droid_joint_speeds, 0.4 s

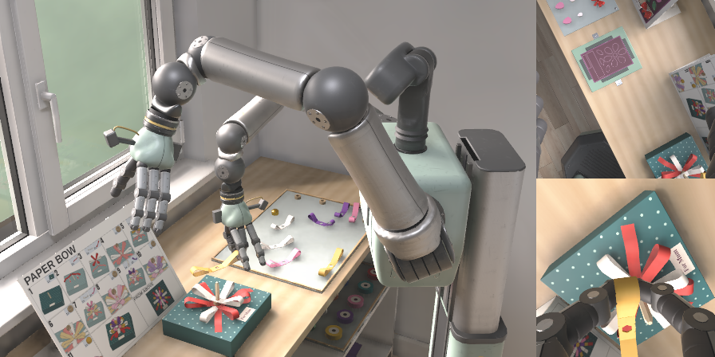R joints 105 56 -111 123 -73 9 33, 425 -239 167, -6 13 -99, -53 84 14, 2, tips 0 -10 144, 23 88 140, 0 10 146, -23 88 140. L joints 155 14 -132 86 -79 37 -94, 590 197 550, 37 23 -90, 52 -85 -1, 126, tips 0 76 145, 23 -74 147, 0 -74 147, -23 -74 147. Torso joints 729. Base. Camera 339 1318 1167, 0 -89 -45, -100 0 -1

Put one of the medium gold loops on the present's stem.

[-0.08, -0.18, 0.05, -0.01, 0.05, -0.05, 0.14, 1.00, 0.000, 0.000, 0.000, 0.000, 0.000, 0.000, 0.000, 0.000, 0.000, 0.000, 0.000, 0.000, 0.00, 0.00, 0.00, 0.00, 0.00, 0.00, 0.00, 0.00, 0.000, 0.000, 0.000, 0.000, 0.000, 0.000, 0.000, 0.000, 0.000, 0.000, 0.000, 0.000, 0.001, 0.000, 0.000, 0.000]
